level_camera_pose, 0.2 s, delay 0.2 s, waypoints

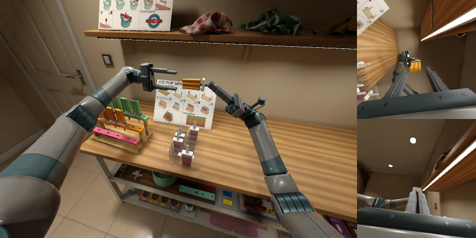R 142 242 561, -79 -54 28, 29 6 95, 5. L -20 245 617, 94 -2 -34, 1 -100 7, 64. Base. Head 14 37. Camera 1488, 0 61 80, 100 0 0
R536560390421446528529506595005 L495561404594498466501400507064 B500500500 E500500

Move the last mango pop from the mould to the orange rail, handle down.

R536560390422444528529507595000 L495561404594499466502400507064 B500501500 E500501
